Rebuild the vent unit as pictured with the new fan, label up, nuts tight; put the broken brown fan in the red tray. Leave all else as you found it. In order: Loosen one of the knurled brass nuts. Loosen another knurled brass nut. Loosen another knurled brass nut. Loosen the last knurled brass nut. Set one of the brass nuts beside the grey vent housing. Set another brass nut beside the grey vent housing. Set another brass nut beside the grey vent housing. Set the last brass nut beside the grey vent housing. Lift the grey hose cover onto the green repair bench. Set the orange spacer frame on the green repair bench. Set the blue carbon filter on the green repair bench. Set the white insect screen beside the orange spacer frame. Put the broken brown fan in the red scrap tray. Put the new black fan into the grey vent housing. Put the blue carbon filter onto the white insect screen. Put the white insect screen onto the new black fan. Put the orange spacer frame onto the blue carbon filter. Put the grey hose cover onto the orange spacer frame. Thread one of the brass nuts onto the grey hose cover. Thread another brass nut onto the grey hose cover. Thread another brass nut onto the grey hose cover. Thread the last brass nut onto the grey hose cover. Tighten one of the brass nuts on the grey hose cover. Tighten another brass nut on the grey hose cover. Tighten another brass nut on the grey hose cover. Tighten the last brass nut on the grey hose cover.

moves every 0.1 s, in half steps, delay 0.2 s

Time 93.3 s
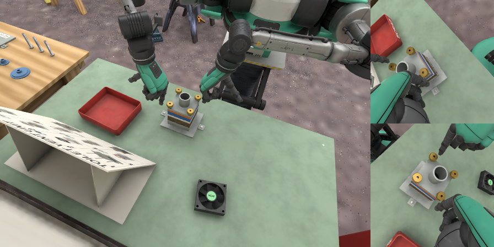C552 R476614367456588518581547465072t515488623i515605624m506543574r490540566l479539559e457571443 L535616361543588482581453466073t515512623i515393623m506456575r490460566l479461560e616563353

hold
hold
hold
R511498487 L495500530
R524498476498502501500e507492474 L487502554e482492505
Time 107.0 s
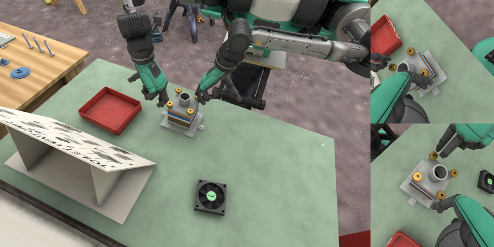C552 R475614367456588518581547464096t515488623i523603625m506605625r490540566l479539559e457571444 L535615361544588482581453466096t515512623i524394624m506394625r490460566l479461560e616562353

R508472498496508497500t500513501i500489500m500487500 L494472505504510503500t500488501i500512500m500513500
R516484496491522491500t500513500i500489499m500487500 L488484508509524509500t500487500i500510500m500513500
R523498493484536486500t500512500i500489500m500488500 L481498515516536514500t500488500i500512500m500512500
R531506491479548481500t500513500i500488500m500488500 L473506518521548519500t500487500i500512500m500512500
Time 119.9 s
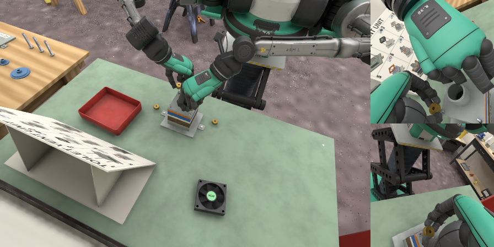C552 R501615378500600499596500527013t515532624i524561625m506560626r490543556l478542551e456574447 L512616355500600501596500527014t515468624i524440626m506438626r490457555l478458551e620555353

R476496528499538498500 L528498485501536502500
R466496542497556499500 L545496479501556502500
R459498551497568499500 L556498473502568504500t500485495
R457514552496570497500 L557514471502570504500
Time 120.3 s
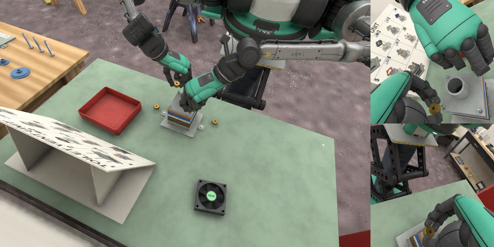C552 R498615380500600498599500513013t515532624i524561625m506560626r490543556l478542551e456573454 L515616353499600501599500515014t515468624i524440626m506438626r490457555l478458551e623558352

R460534545496560497500 L552536473502562504500e521558496
R473566530499536498500 L534566483501538502500e509550500
R484590513 L517592489e505548502
R490596503500502500500 L508598494502502499500e502546504
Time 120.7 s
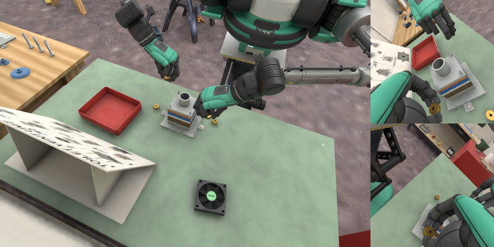C552 R489620392500600496592499462013t515532624i524561625m506560626r490543556l478542551e460568483 L528621347497600503593504464014t515468624i523441626m506438626r490457555l478458551e632573350

R492588502 L507588496e500542504
R495562503 L504562500
R499538503 L503538501
R501524502 L502524499
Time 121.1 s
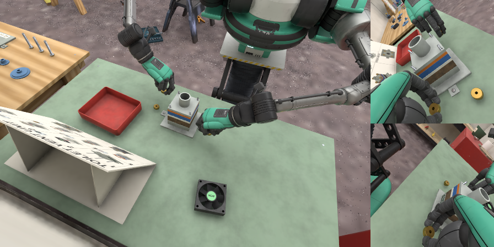C552 R486640392500600496591498460013t514532624i524561625m506560626r490543556l478542551e459569481 L530641346498600504592504461014t515468624i523441626m506438626r490457555l478458551e632582351

R501518502 L500520500
R500510500 L500512500
hold
hold
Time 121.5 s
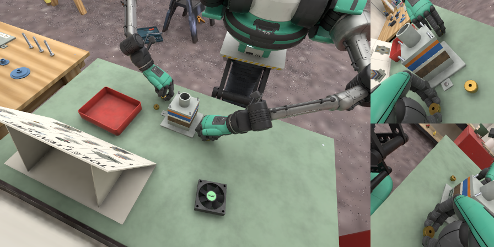C552 R486645393500600496592498460013t514532624i524561625m506560626r490543556l478542551e459570480 L530646346498600504592504461014t515468624i523441626m506438626r490457555l478458551e632584352

hold
hold
Rt502513496i499493498m500493497 Lt501488497i499507498m500507498
Rt501504499i500498499m500497499 Lt500496499i500502499m500502499
Rt500499500i500501500m500501500 Lt500501500i500499500m500499500
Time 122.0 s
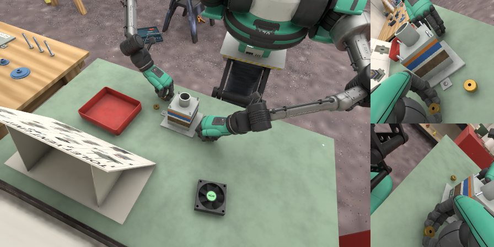C552 R486645393500600496592498460013t514532624i524561625m506560626r490543556l478542551e459570480 L530647346497600503592504461014t514468624i523441626m506438626r490457555l478458551e632584352

Rt500499500i500501500m500501500 L500500500t500501500
R500494500t500499500i500502500m500502500 L500494500t500502500i499498500m500498500
R500486500t500498500i500503500m500502500 L500486500t500502500i500498500m500498500
R500478500t500495500i500506500m500507500r500499501l500499501 L500476500t500506500i500493500m500494500r500501501l500501501
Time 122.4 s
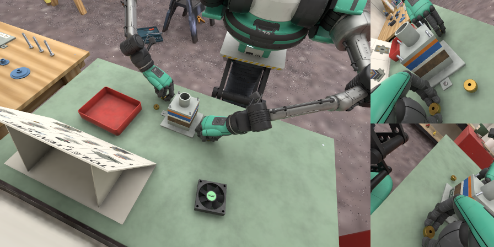C552 R486645393500600496592499460018t515530625i524562625m506562626r490543556l478542551e459570480 L530646346498600503592503461018t514470624i524439626m506436626r490457555l478458551e632584352

R500472500t500490500i500510500m500511499r500499502 L501468502t500511500i500487500m500490499r500501502l501503503
R500468500t500486500i500514500m500514499r500498506l501498505 L501456502t501515500i500484499m500486499r500502506l501503504
R502464499t500484500i500516500m500516499r500499504l501499504 L501442502t501517500i500483499m500484499r500501504l501501505e504468495
R503454496t501483500i500517500m500516500l501498503 L500418500t500518500i500483500m500483500r500501506l500500504e504454495
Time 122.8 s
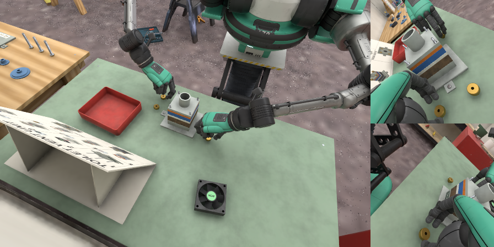C552 R486639393500600496592498460038t514520625i524573625m506574625r490541558l478540553e460569481 L530640346497600503592504461040t514481624i523426626m507425625r490458558l478461553e633581351

R505442493t501483500i500517500m500517500r500500502l501499503 L501400502t500518500i500483500m500483500r500501505l500500502e505450497
R507428492t500482500i500517500m500517500 L508390503t500518499i500483500m500483500r500502503l500500502e510450497
R508420489t500484498i499512500m500517500r500500502 L521400505499500498500t500514499i500486499m500485500r500500502e522454500
R509418486i499509498r500500502l500500501 L554446508496500497500i500491499l500500502e551474503
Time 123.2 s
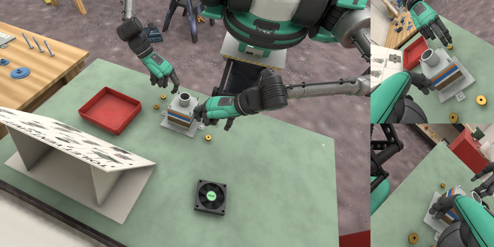C552 R487629392500600496592498460077t515501625i524593626m506593626r490541562l479538557e460568482 L530622346497600503592504461080t515501624i524406625m507406625r491460564l478461557e633574350

R513420482r500500502l500500501 L582492511496500497500e578492507
R527438466i500503499r500500502 L582518510498500496500
R539462449503500501500r500500502l500501501 L560520507498500496500
R543486435 L530512505
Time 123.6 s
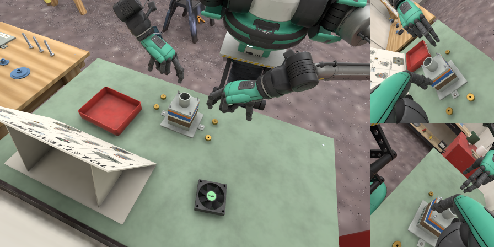C552 R491611387500600496592498460096t515488623i523602625m506606626r490541565l479538559e459569478 L545613348499600500592501462096t515512623i524395625m507394625r491459566l478461559e648568352

R546502431503500501500 L508504503l501500500
R544506437e493506420 L500500500
R541506445502500499500e498504431
R532504457
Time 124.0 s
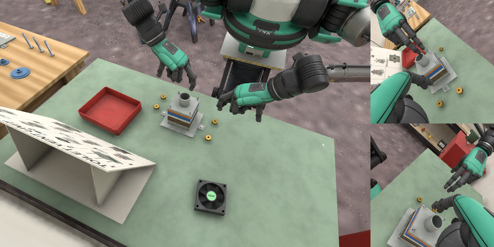C552 R500610373500600498592500460096t515488623i523605624m506607626r490541566l478539559e456571460 L548615349500600500592500462096t515512623i524395625m507394625r491459566l479461559e652568352

R523506470
R512502485
R504500495
hold
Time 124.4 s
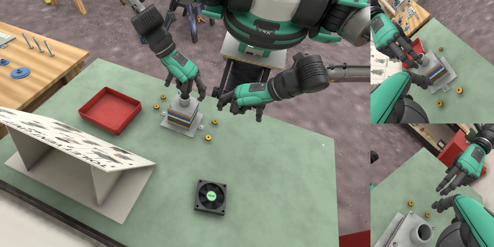C552 R506610366500600499592500460096t515488623i523605624m506607626r490541566l478539559e456572452 L549615349500600500592500461096t515512623i524395625m507394625r491459566l479461559e652568352

hold
hold
hold
L499500498
hold
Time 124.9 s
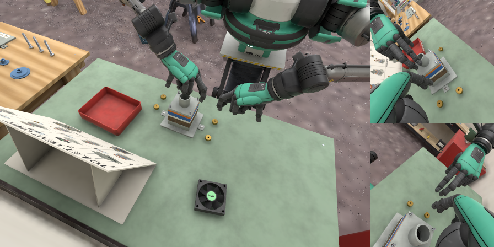C552 R506610366500600499592500460096t515488623i523605624m506607626r490541566l478539559e456572451 L549615349500600500592500461096t515512623i524395625m507394625r491459566l479461559e652568352

hold
hold
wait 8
R501520502t500502501i500498501m500497500
R501542502
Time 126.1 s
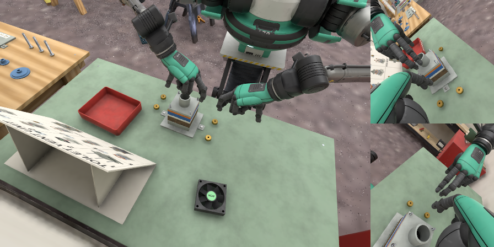C552 R506610366500600499592500460096t515488623i523605624m506607626r490541566l478539559e456572451 L548615348500600500592500461096t515512623i524395625m507394625r491459566l479461559e651568352

R501552502t500502501
R501550502
R501542502
R501530502
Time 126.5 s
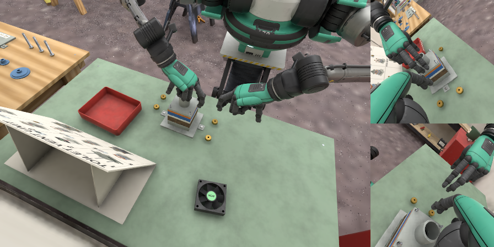C552 R506619366500600499592500460096t515490624i523604625m506604626r490541566l478539559e456574452 L548615348500600500592500461096t515512623i524395625m507394625r491459566l479461559e651568352

R500516500
hold
hold
hold
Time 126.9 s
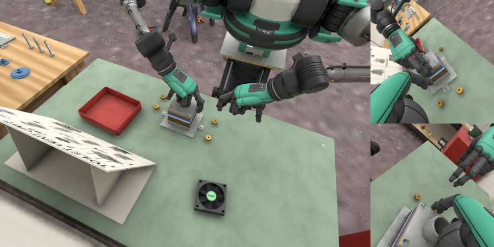C552 R506625366500600499592500460096t515490624i523604625m506604626r490541566l478539559e456576452 L548615348500600500592500461096t515512623i524395625m507394625r491459566l479461559e651568352

hold
hold
R500498500
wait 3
Rt500506501i500494501m500495500
Rt500512501i500489501m500490500
Rt500512501i500489500m500489500
Rt500508500i500491499m500489500 L502498499500502500500
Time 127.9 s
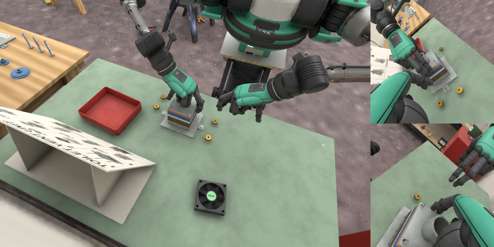C552 R506625366500600499592500460092t515493624i523599626m506601626r490541566l478539559e456576452 L548615348500600500592500461096t515512623i524395625m507394625r491459566l479461559e651568352

Rt500498501i500501500m500499500 L500498500500500500500
Rt500506501i500498501m500497500r500500498l501500498 L500500500
Rt500515502i500494502m500493500r500500497
Rt500517502i500491501m500492499r500500497l501500497
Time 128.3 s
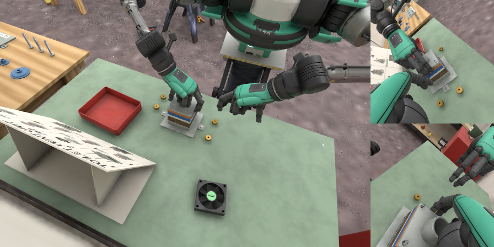C552 R506625366500600499592500460083t515497625i523595625m506595626r490541566l478539559e456576452 L549615348500600500592500461096t515512623i524395625m507394625r491459566l479461559e651568352

Rt500516501i499490501m500489499r500500497
R500498500r500500497l501500498
R500494500r500500497l500500498
R500488500t501516501r500500497l500500498 L498498501500502500500
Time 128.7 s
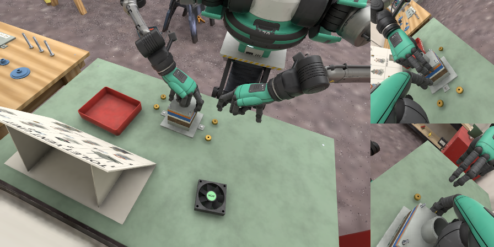C552 R506625366500600499592500460079t515500626i523594626m506594625r490540562l479539556e456576452 L549615348500600500592500461096t515512623i524395625m507394625r491459566l479461559e651568352

R500478500m500490500l500500498
R500468500r500501497l500501498 L498500501500500500500
R500464500 L491500505
R496466505 L480502510
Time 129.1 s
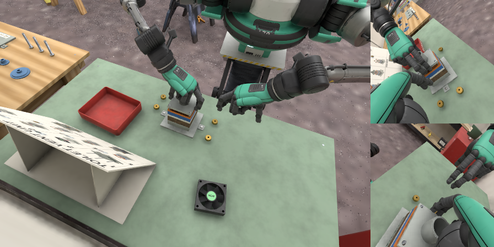C552 R506621366500600499592500460079t515500626i523594626m506594625r490540559l479539553e456575452 L548615348500600500592500461096t515512623i524395625m507394625r491459566l479461559e651568352

R476480519t500516501r500501499l500501499 L472502515
R449492536 L466502517
R422496554 L458500519
R404496567r500501499l500501499 L453500522e457490495
